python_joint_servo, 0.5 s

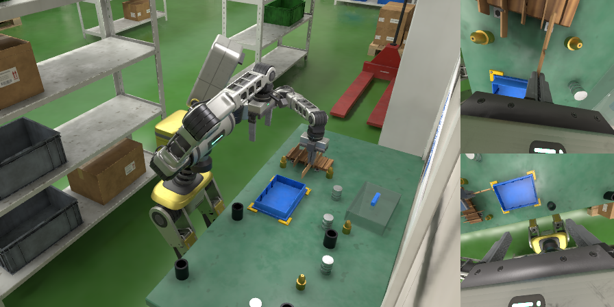R joints 143 11 -91 90 -38 98 -98, 279 20 376, 0 0 -100, 0 -100 0, 110. L joints 82 69 -76 113 90 -97 -47, 394 310 105, 0 -1 -100, 100 -1 0, 2. Torso joints 388. Base. Camera 758 -1018 1059, -41 71 -57, 86 51 1
right.servo_j([2.497, 0.190, -1.593, 1.567, -0.658, 1.710, -1.705])
right.gripper.move(0.110)
left.servo_j([1.433, 1.209, -1.333, 1.974, 1.574, -1.687, -0.823])
left.gripper.move(0.002)
torso.move(0.388)
base.move(0.000, 0.000, 0.000)

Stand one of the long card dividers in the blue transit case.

right.servo_j([2.496, 0.192, -1.593, 1.571, -0.659, 1.707, -1.704])
left.servo_j([1.453, 0.931, -1.363, 2.123, 1.581, -1.680, -0.394])
left.gripper.move(0.000)
torso.move(0.389)
